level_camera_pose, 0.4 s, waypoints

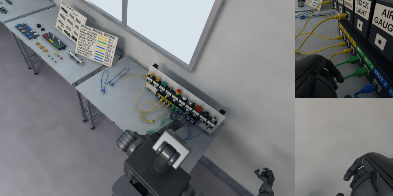R 762 1002 326, -21 26 94, 98 0 22, 14, tips 14 21 90, 15 58 92, 5 36 63, -8 34 55, -18 33 50. L 407 1304 824, 47 80 37, 75 -14 -65, 15, tips 14 -21 91, 14 -58 91, 5 -37 63, -8 -33 55, -18 -32 50. Base. Camera 1390, 10 79 60, 99 -13 0
R691751331479526594598500522014t500500500i500500500m500500500r500500500l500500500 L602826456547580537575486435015t500500500i500500500m500500500r500500500l500500500 B500500500

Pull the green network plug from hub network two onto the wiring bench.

R691751332479526594598500522014t500499500 L594831460547580537575486435011t500497500i500503499m499501498r500499499l500499499
